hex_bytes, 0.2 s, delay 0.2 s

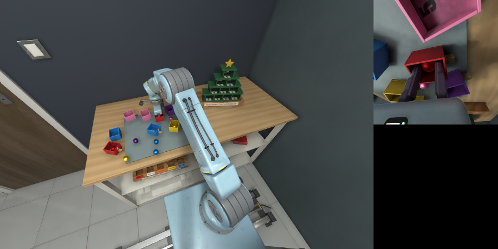R -185 580 617, 0 100 0, -25 0 97, 30. Base. Camera 625, 0 75 66, 100 0 0

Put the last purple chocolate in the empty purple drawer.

875787739800800800854800800800
